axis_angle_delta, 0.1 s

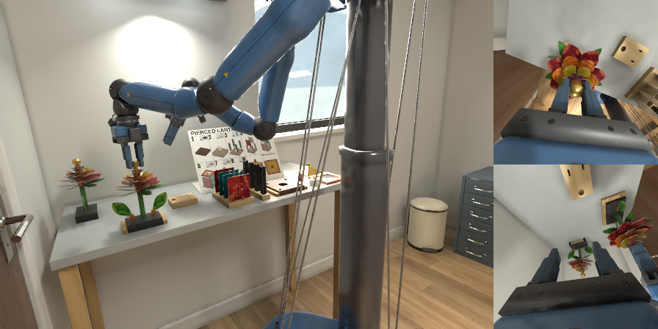R 529 -278 253, 49 12 -86, -24 97 0, 62. L 601 -80 212, 0 0 -100, -79 -61 0, 26. Base. Camera 317 809 393, -8 -97 -23, -99 10 -6

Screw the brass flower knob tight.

right position: 0.0 0.0 0.0
left position: 0.0 0.1 0.1; rotation: 0.00 0.00 -1.00 12.0; gripper: 0.0
base: 0.0 0.0 0.0
